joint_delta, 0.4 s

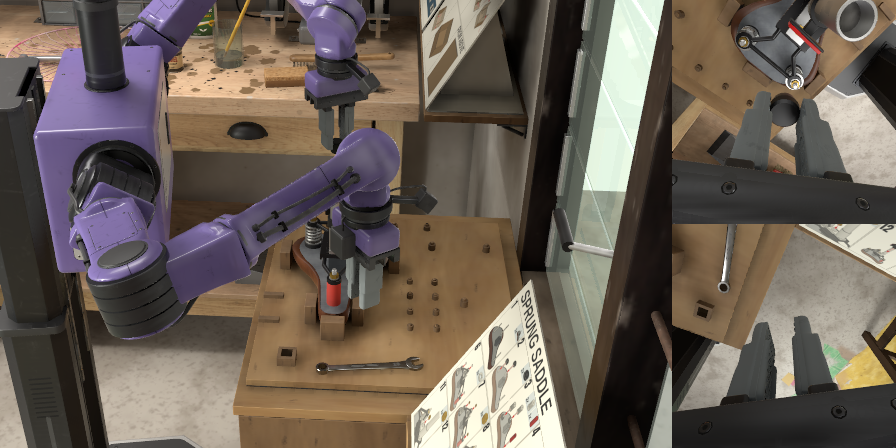R joints 149 79 46 119 64 120 -29, 410 -350 1037, 0 0 -100, 42 -91 0, 19. L joints 140 19 63 102 107 93 -33, 416 25 1088, 1 1 -100, -95 -32 -1, 24. Torso joints 723. Base. Camera 245 -1369 1793, 10 84 -53, 99 -12 1

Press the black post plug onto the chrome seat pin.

R500499501500501499501500 L507394553383526563492490 B500500500
